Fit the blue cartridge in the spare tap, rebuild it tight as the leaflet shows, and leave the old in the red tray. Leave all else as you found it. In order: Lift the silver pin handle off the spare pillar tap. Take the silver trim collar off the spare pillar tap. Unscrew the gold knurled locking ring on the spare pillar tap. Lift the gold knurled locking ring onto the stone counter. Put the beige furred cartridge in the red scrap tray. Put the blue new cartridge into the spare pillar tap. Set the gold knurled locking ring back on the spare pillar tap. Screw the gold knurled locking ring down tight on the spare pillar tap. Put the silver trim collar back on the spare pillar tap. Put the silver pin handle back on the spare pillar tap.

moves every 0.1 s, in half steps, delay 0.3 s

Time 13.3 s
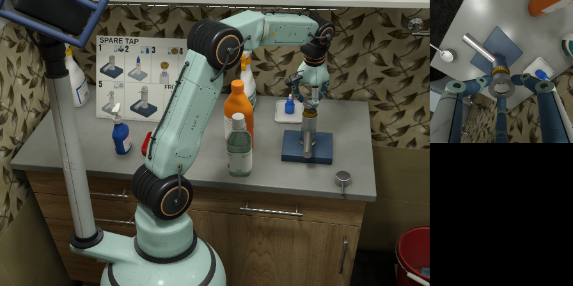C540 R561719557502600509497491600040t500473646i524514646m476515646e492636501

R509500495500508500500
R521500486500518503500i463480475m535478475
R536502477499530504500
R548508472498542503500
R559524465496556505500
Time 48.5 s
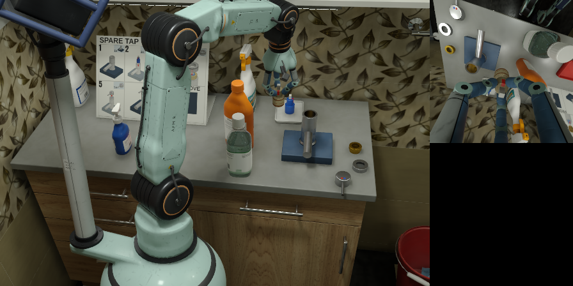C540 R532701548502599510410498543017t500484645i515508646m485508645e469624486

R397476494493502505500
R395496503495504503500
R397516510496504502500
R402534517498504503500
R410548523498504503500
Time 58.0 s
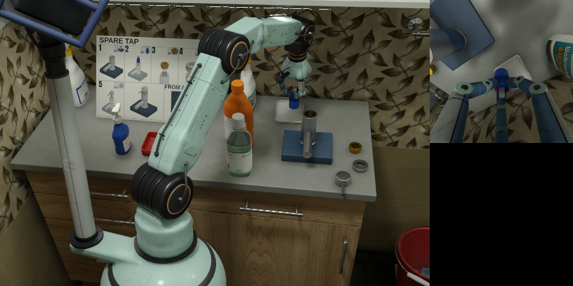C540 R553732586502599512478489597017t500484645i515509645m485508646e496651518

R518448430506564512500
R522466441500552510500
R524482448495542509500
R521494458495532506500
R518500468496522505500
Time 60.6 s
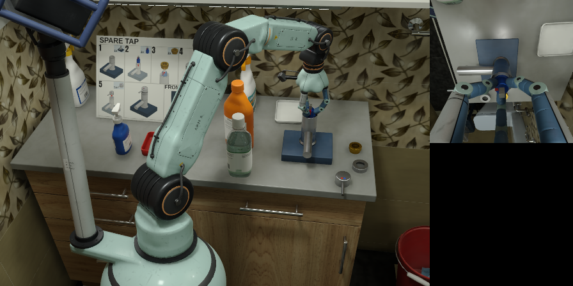C540 R561729557501600501566499575017t500484645i515509645m485508646e495640505

R500502500499500502500t500510495i487492493m513493493
Rt500501500i499500500m501500500
Rt500498500i502501500m498501500
Rt500496500i503502500m497502500
Rt500492500i506503500m493504500
Rt500490501i507504501m492504501
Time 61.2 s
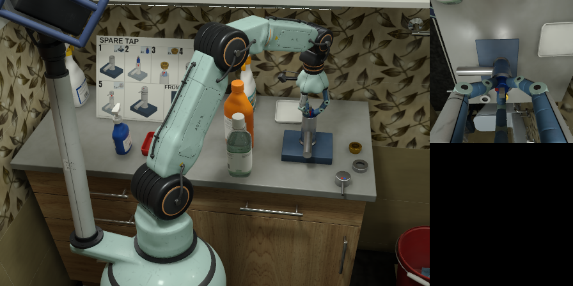C540 R561729557501600500566499575019t500483646i516509646m485509646e495640505

Rt500490501i508504501m492505501
Rt500496501i507504501m493504501
hold
Rt500502500i500501500m500500501
R500492500i498499500m502499500
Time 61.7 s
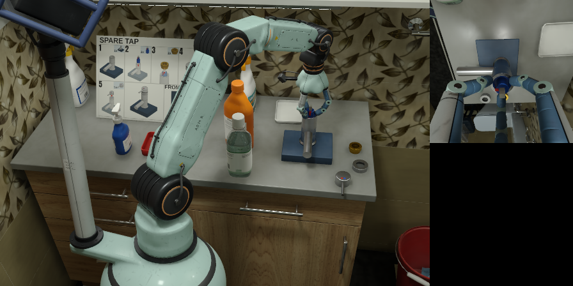C540 R561729557501600500566499575036t500473646i522513646m478513646e495640505

R500478500t500501500i497498500
R500466500
R500460500m501499500
R502466501
R506480499500496500500
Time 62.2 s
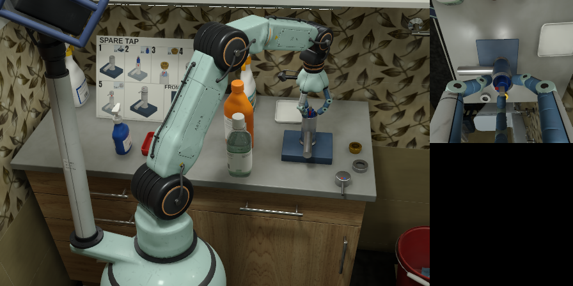C540 R561727557501600500566499575040t500473646i525514646m475514647e495640505

R518498499500486500500t500493500i506504500m494503500
R536514500501472498500
R554532500500452500500i505503500m495503500
R571546498500432500500
R578558496500420500500
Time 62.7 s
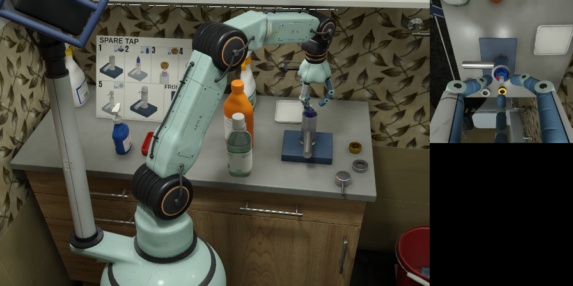C540 R562720557501600501563499578041t500472647i524514646m475514647e495640504

R573564492500414497500
R567568490500410497500
R562568490500412497500
R558572488500412497500
R556576488498412499500
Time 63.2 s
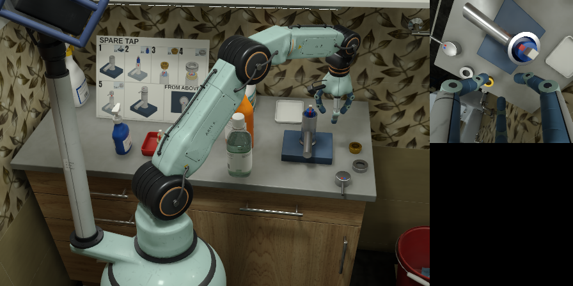C540 R581734556500600501503499600052t500466647i529517647m470517647e510653508

R549568490498428499500
R533556493501450498500
R517536495501472498500
R504516498501488498500
hold
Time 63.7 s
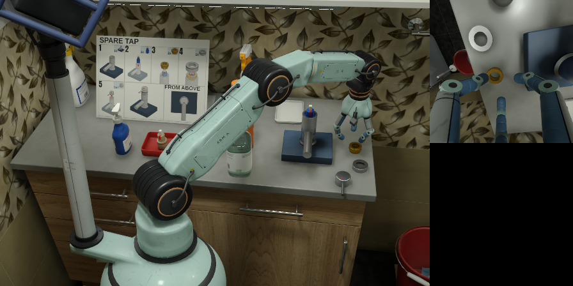C540 R596753553499600499430500572052t500466647i529517647m470517647e523671510

hold
hold
R502518501
R503534500t500506500i495497500m506497500
R503526500t500512500i490494500m511494500
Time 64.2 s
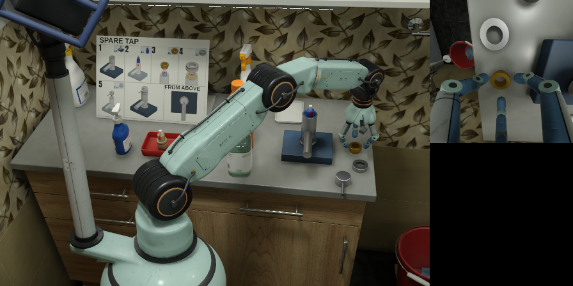C540 R598758552500600500421500562052t500466647i529517647m470517647e525674510

R500510500t500512500i490494500m511494500
Rt500511500i489494500m510494500
Rt500506497i492495496m508495496
Rt500514493i483490490m518490490
Rt500522488i474484483m527485482
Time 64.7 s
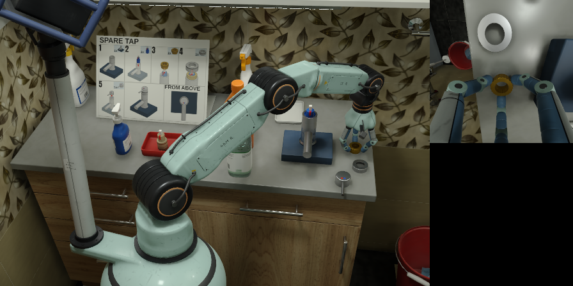C540 R599763552500600500421500562037t500474647i524514647m477513648e526676511

hold
Rt500521490m525485485
R500490500i473486485
R500476500m523484486
R492454501498492499500
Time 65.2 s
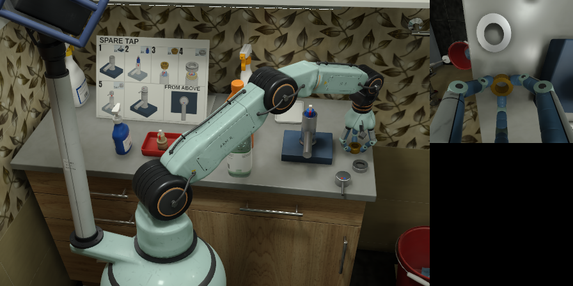C540 R599763552500600500421500562034t500475646i523512646m480513646e526676511

R479432501500480497500
R462418503502466494500
R449414503502454494500
R441416504502446494500
R438418504502444491500
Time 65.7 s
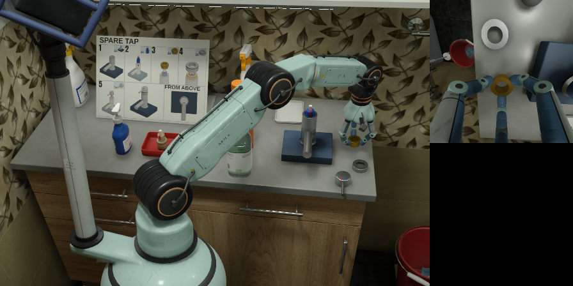C540 R597753553501600500417501556034t500475646i523512646m479513646e523670510

R435420504500442490500
R435424504500442490500
R437432506500446490500
R435446507497450490500
R437462508497456490500
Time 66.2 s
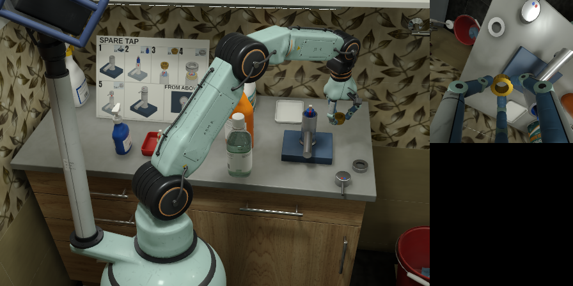C540 R581731554508600505401508509034t500475646i523512646m479513646e505647505

R447480509498466493500
R461494507497476495500
R471502508497484498500
R483502505498490499500
R493500502
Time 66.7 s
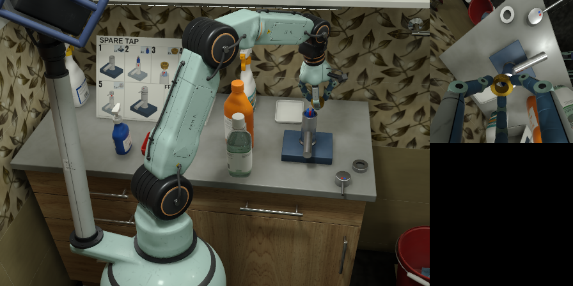C540 R564718556515599509408517465034t500475646i523512646m479513646e488634499

hold
Ri473487485m522483486
hold
hold
R500502500498500503500
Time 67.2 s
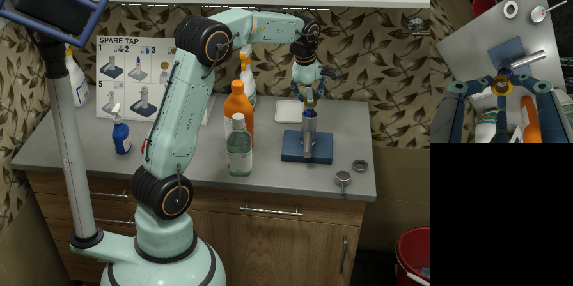C540 R560718557516598508411518457034t500475646i523512646m479513646e485632499

R502506501497500507500
R503510502493500512500i475485485m524485486
R504514501492500514500
R505516504492500514500
R503514502493500512500
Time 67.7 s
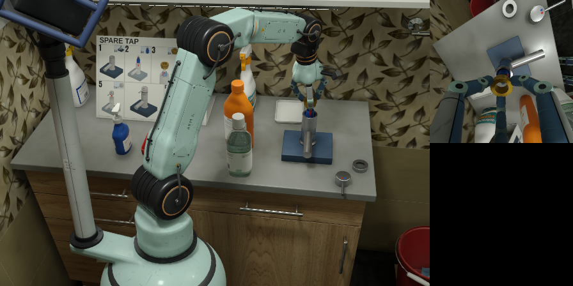C540 R560719557513599507411515457034t500475646i522513646m478512646e487633500

R502516501495500506500
R500516500498500503500
R500510500
hold
hold
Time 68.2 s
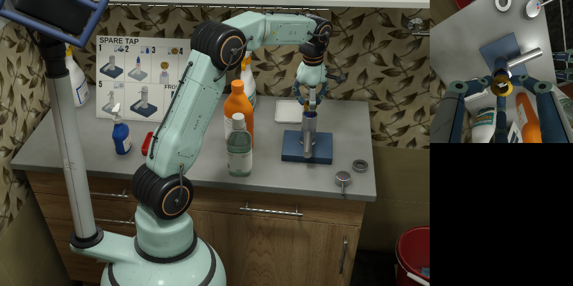C540 R561723558502600500410502457034t500475646i522513646m478512646e493639504

hold
R500508500
R500516500500502500500
R500514500500514500500
R500506500500528500500
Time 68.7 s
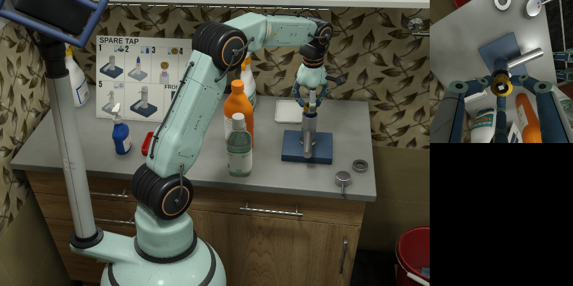C540 R561724558502600500410501457034t500475646i522513646m478512646e494640505

R500504500502534501500
R500504500502534501500
R501504498500534503500
R500504500500538503500
R500502500500562500500
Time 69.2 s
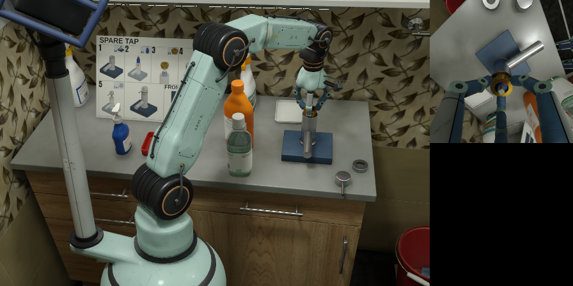C540 R561727558501600500403501476034t500475646i522513646m478512646e495640505

R498500499500588500500
R498500499499600502500
R498500499500602503500
R498500499500602500500
R498500499500602500500
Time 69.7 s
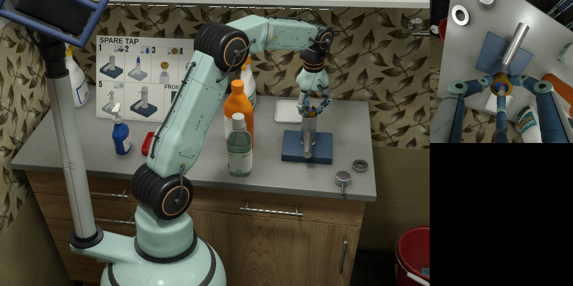C540 R561728558501600500406500535034t500475646i522512646m479512646e495640505

R498500499500604500500
R498500499502604501500
R500500500500602503500
R500500500500602503500
R500500500500602500500
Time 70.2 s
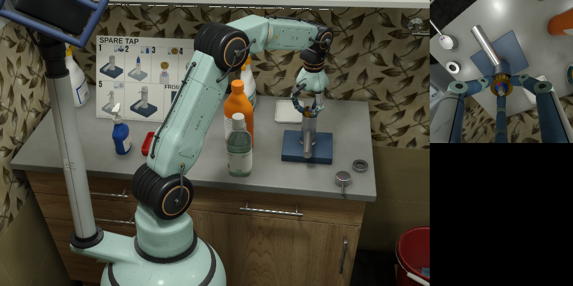C540 R561728557501600500476500597034t500475646i522513646m478512646e495640505

R498500499500602500500
R499500502500602500500
R500500500500602500500
R500500500502602501500
R500500500502602501500
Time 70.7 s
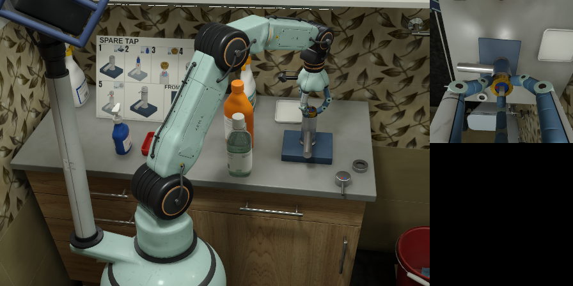C540 R561728557500600500567500575034t500475646i522513646m479513646e495641505

R500500500500602500500
R500500500500602500500
R500500500500602500500
R500500500500602500500
R500500500500602500500
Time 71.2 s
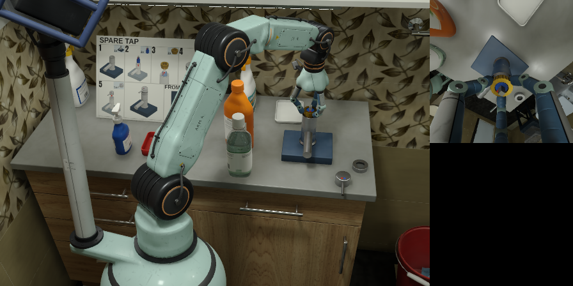C540 R561728557500600500599500487034t500475646i522513646m479512646e496641506

R500500500500602500500
R500500500500602500500
R500500500500602500500
R500500500500600500500
R501500498500602500500t500516492i481489490m518487490
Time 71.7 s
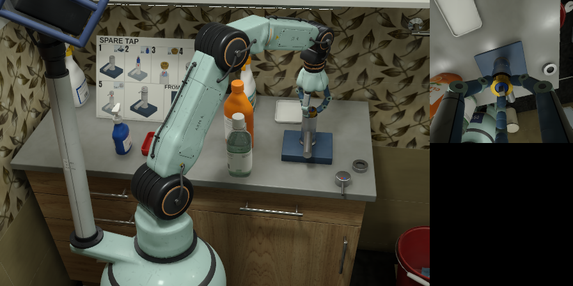C540 R561728557500600500545500411034t500475646i522512646m479512646e496641506

R501500498500604500500t500506498i493496498m506495498
R500500500500588500500t500499500i501501500m499501500
R500502500500514500500t500497500i503502500m498502500
R500502500500434500500t500496500i504503500m496502500
R500500500500400500500t500495500i505503500m495503500
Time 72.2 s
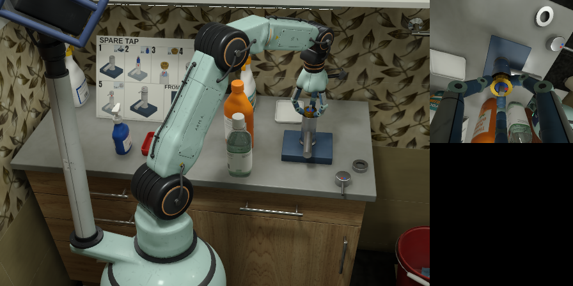C540 R561728557500600500453500412036t500474647i523512646m478512647e495641505

R500500500500394500500t500496500i503502500
R500500500501394498500
R500500500501394498500
R500500500500394500500
R500500500500394500500
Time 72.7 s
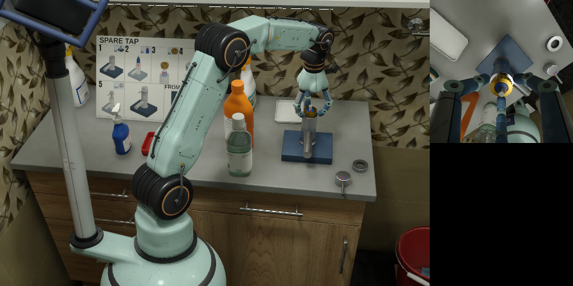C540 R561728557500600500517500402048t500468647i528516646m472516647e496641505

R500500500500392500500
R500500500501394498500
R500500500501394498500
R500500500498394499500
R500500500498396499500
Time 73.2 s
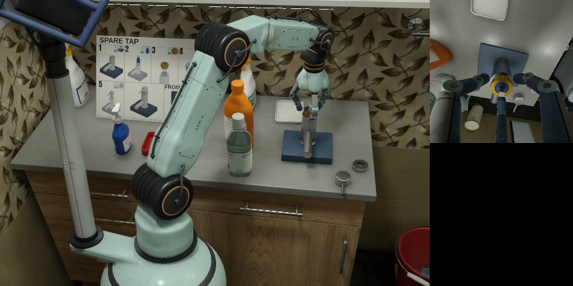C540 R561728557500600500593500462049t500467647i528516646m472516647e496641505

R500500500500392500500
R500500500500392500500
R500500500500394500500
R500500500500394500500
R500500500500394500500
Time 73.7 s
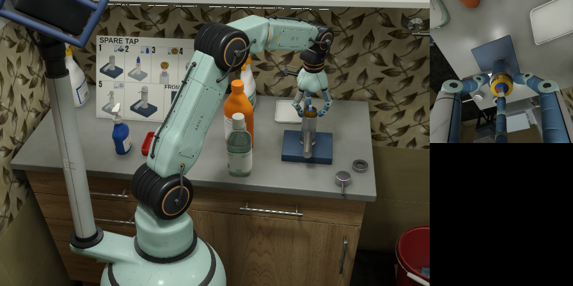C540 R561728557500600500581500559049t500467647i528516646m472516647e495641505

R500500500500394500500
R500500500500394500500
R500500500500394497500
R500500500500396497500
R500500500500394500500
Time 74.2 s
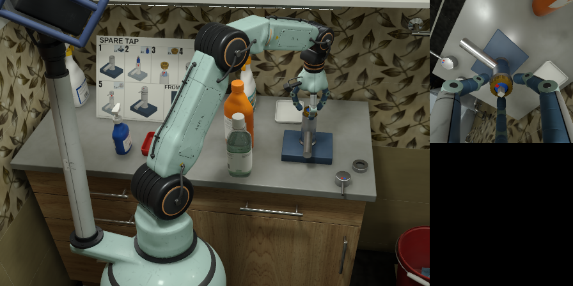C540 R561728557500600500492500600049t500467647i528516646m472516647e495641505

R500500500500394500500
R500500500500394500500
R500500500500398500500t500506500i495497500m505497500
R500500500500420500500t500512500i490494500m511494500
R500500500501448498500t500512500i490494500m511494500
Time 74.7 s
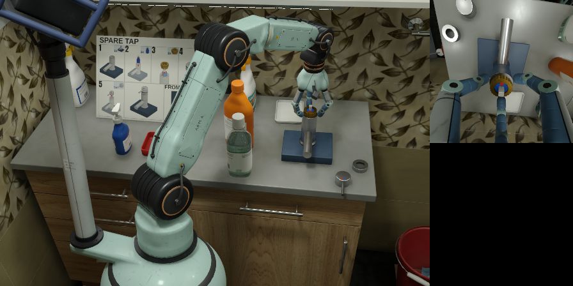C540 R561728557500600500411500546049t500467647i528516646m472516647e495641505

R500500500501474498500t500506500i490494500m511494500
Rt500505497i494497497m507496496
Rt500514493i484491491m517490490
Rt500522489i475486484m526485483
R500500500500508500500t500523489i474485484m528484483
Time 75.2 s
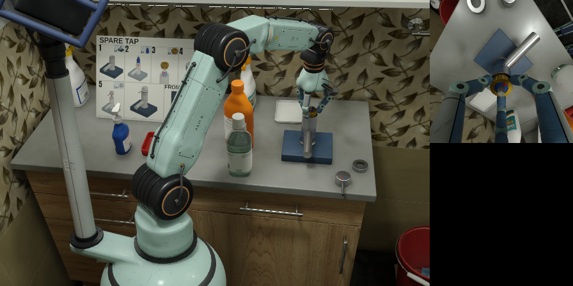C540 R561728557500600501400500494036t500474648i522513648m477513649e495640505

R500500500500546500500
R500500500499588502500m527484484
R500498500499608502500m526483484
R500498500500608500500
R500500500500610500500
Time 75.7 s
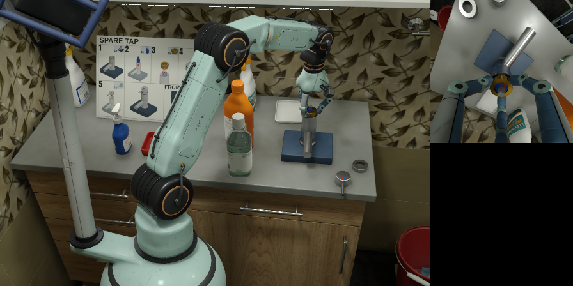C540 R561728557500600500402500519034t500475646i522512646m479513647e495641505

R500500500500610500500
R500498500500610500500
R500498500502610501500
R500500500502608501500
R500500500499608502500
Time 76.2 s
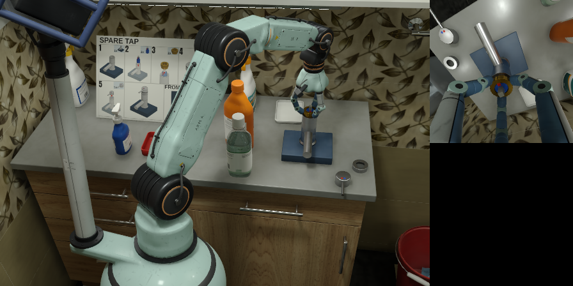C540 R561728557501600500467500594034t500475646i522512646m479513647e495641506

R500498500499610502500
R500498500500610500500
R498500499500612500500i473487485m525482484
R500500500502610501500
R500498500502608501500
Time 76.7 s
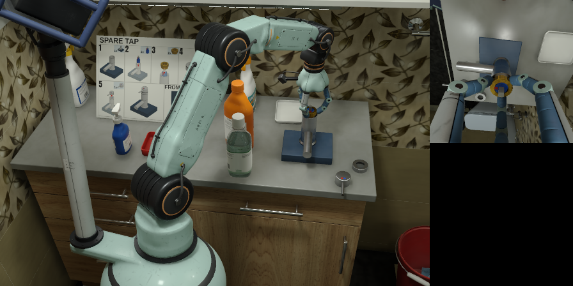C540 R561728557500600499565501576034t500475646i522512646m479513647e496641506

R500498500500608500500
R500500500500610500500
R498500499500610500500
R498498499500610500500
R500498500500610500500
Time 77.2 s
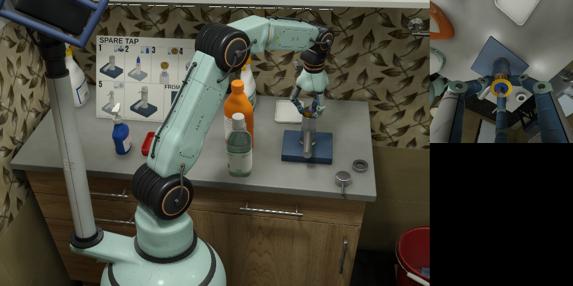C540 R561729558500600500598500482034t500475646i521512646m478513647e496641506

R498500499500610500500
R498500499500608500500
R500498500500612500500
R500498500502612501500t500516493i480489489m519486489
R498500499502608501500t500506498i493496497m507495497
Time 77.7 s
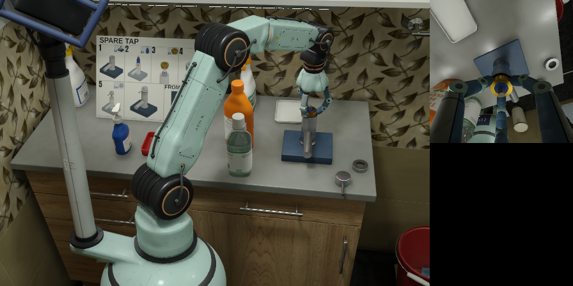C540 R561729557500600500534500406034t500475646i522512646m479513646e496641506

R498500499500596500500t500499500i501500500m499500500
R500498500498520499500t500497500i502502500m497502500
R500500500500438500500t500496500i503503500m496502500
R500500500500400500500t500494500i505504500m495503500
R500500500500394500500t500496500
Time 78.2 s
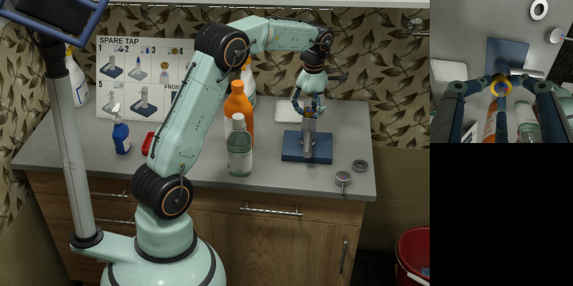C540 R561729557500600500447500415037t500473647i523512647m477513647e495641505

R500500500500394500500i503501500
R500500500500394500500i501500500
R500500500500394500500
R500500500501394498500
R500500500501394498500
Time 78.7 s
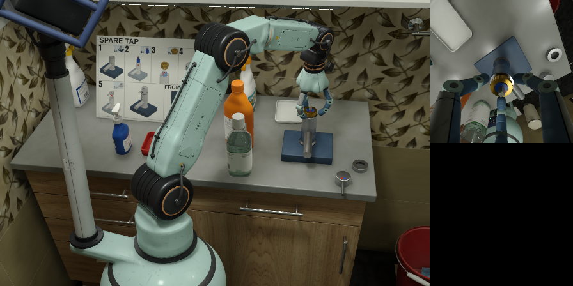C540 R561728557500600500536500407049t500467647i528516647m472516647e496641505

R500500500500394500500
R500500500500392500500
R500500500500392500500
R500500500498394499500
R500500500500394500500
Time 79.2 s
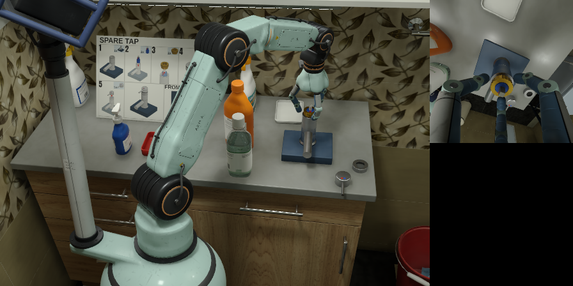C540 R561728557500600500598500482050t500467647i528516647m472516647e495641505

R500500500500396500500
R500500500500394500500
R500500500500392500500
R500500500500392500500
R500500500501394498500
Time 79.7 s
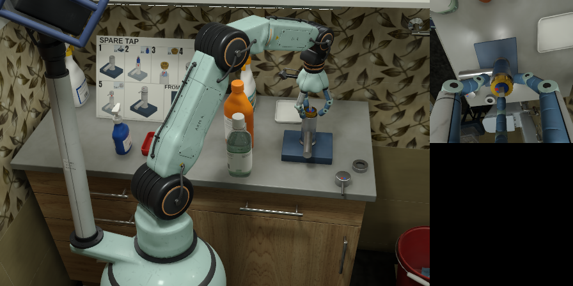C540 R561728557500600500568500574050t500467647i528516647m472516647e496641506

R500500500501394498500
R500500500498392499500
R500500500498392499500
R500500500500394500500
R500500500500396500500
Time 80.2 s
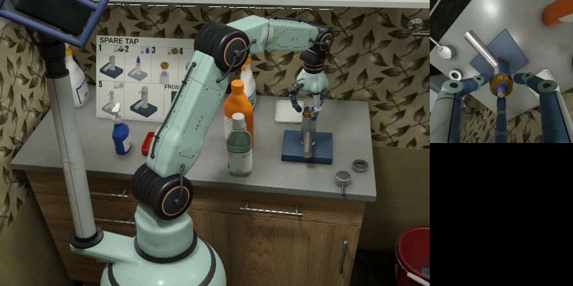C540 R561728557500600500473500596050t500467647i528516647m472516647e495641505

R500500500500396500500
R500500500500398500500t500506500i495497500m506497500
R500500500501420498500t500512500i489494500m511494500
R500500500501448498500t500512500m511494500
R500500500500474500500t500507500i489494500m511494500
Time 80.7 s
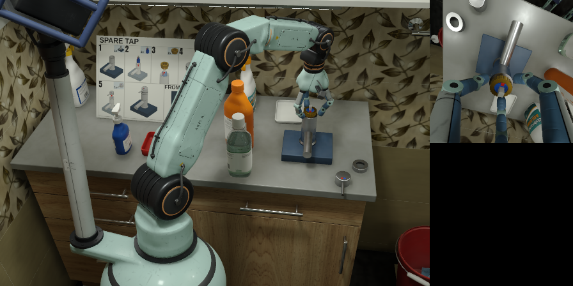C540 R561728557500600500404500528049t500468647i528516647m472516647e496641506

Rt500508496i491494495m511494494
Rt500516491i481488488m521488487
Rt500523488i473484482m529484481
R500500500500508500500i474485484m528484483
R500498500500546500500m527484484
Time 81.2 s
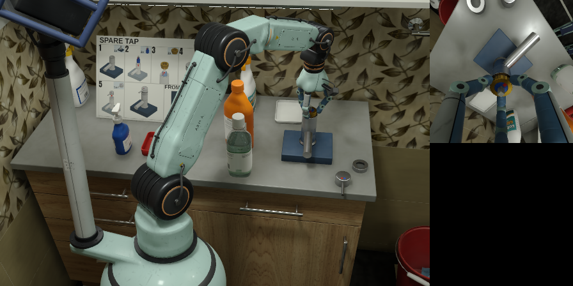C540 R561728557500600500400500494035t500474648i522513648m478513648e495641505

R500498500500588500500
R500498500500606500500
R500500500500610500500
R500500500500608500500
R500498500499608502500
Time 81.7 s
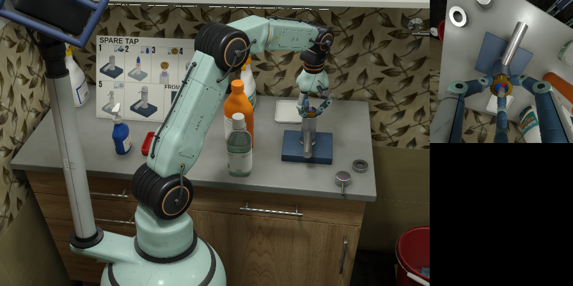C540 R561729557500600500408500539034t500475646i522512646m479513647e495641505

R500498500500610503500
R500500500502610501500
R498498499500610500500i473487485m525482484
R500498500500608500500
R500500500500610500500
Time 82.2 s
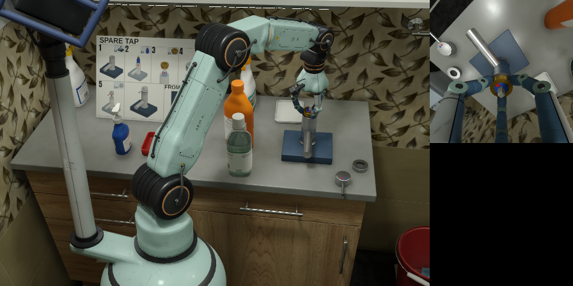C540 R561729558500600500487500599033t500475646i522511647m479513647e496641506

R500498500500610500500
R500498500502610501500
R500500500502610501500
R500500500500608500500
R500498500500608500500
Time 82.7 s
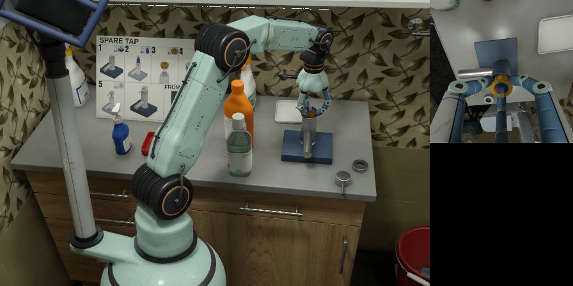C540 R561729558500600500579500561033t500475646i521512647m479513647e496641506

R498498499502610501500
R498500499502610501500
R500500500499610502500
R500498500499610502500
R500498500500610500500
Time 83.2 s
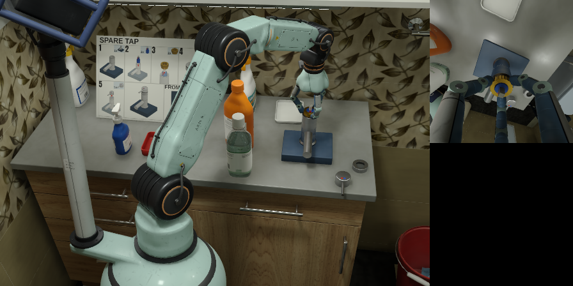C540 R561729557500600500592500461033t500475646i522512647m479513647e495641505

R498500499500610500500
R498500499500610500500
R500498500500608500500t500517493i479489489m520486489
R500498500500610500500t500506498i492496497m507495497
R500500500500596500500t500499500i501501500m499500500
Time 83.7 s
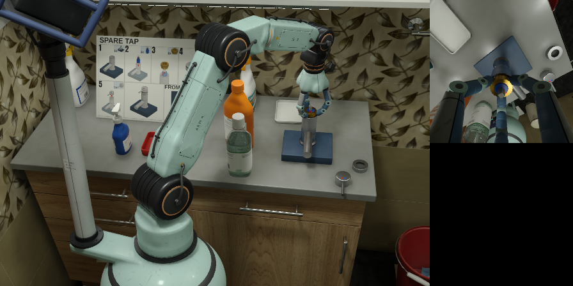C540 R561729557500600500513500401033t500475646i522512647m479513647e496641506

R500500500500520500500t500497500i503502500m497501500
R500500500500438500500t500495500i504502500m496502500
R500500500500402500500t500493500i506503500m494504500
R500500500500394500500t500495500i504503500
R500500500500394500500t500498500i502502500m498501500
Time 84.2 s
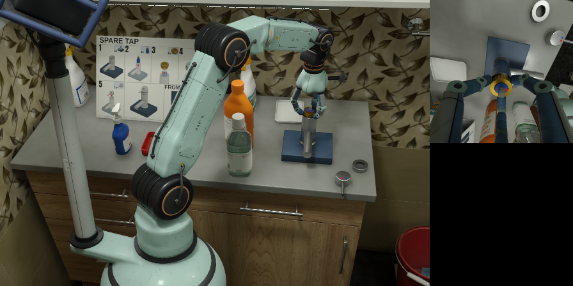C540 R561729557500600500457500410040t500472647i524514647m476514647e496641506

R500500500501396498500
R500500500501394498500
R498500499500396500500
R500500500500396500500
R500500500500396500500
